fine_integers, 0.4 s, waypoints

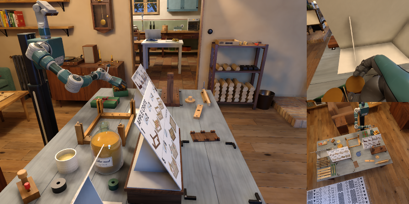R 562 150 88, 32 59 -75, 91 -42 6, 39, tips 15 18 125, 24 69 125, 6 75 125, -10 43 56, -22 42 51. Base. Camera 979 -1475 656, -9 91 -40, 100 9 -1
56195,14952,8846,-22202,-14571,-8903,3893,1518,1833,12451,2362,6928,12485,625,7525,12538,-1036,4316,5574,-2193,4155,5129,0,0,0

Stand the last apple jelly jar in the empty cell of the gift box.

56143,14932,7821,-22200,-14563,-8916,2380,1662,3732,12052,2279,6621,12416,620,5974,11989,-1012,4262,5581,-2135,4106,5195,1,-4,0
